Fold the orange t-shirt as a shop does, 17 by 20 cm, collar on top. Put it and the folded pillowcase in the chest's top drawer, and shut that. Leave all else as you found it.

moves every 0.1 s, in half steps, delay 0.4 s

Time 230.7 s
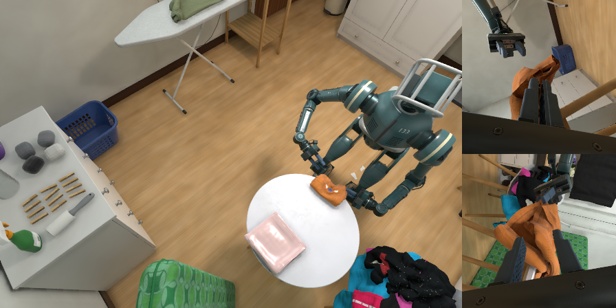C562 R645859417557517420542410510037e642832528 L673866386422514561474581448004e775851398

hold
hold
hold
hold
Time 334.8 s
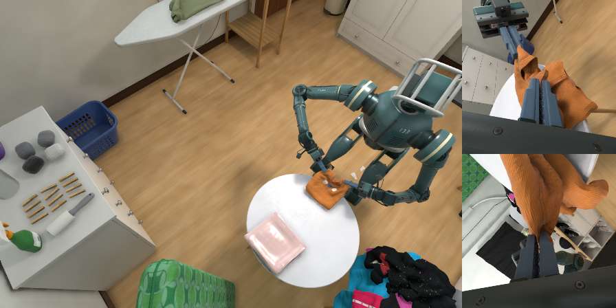C562 R639833397553540425524577559004e612808515 L662834384424536554546588507003e770847375

R505538505483488521500 L505538505478510516500
R503526504488492516500 L505528503484508511500
R500514502493496509500 L502514502491504506500
R500506500
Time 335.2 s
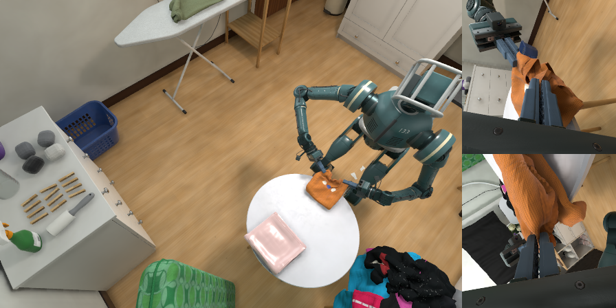C562 R641843401553539425501588547004e616813517 L665843388424534556533594487003e776848379

hold
hold
hold
hold
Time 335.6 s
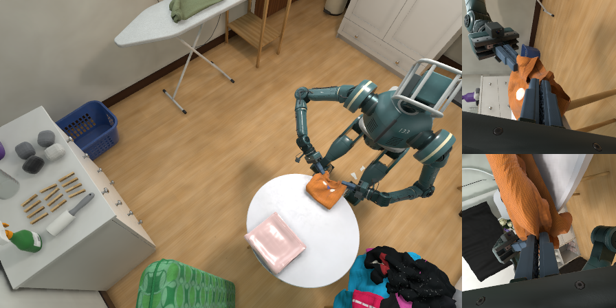C562 R642850402554538425486592536004e618817518 L666851389425535556522593471003e778847381

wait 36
R501500504
R503500508 L502502502
R506502511 L504504501
R508504513e500490510 L506504501
R508504515 L507504503
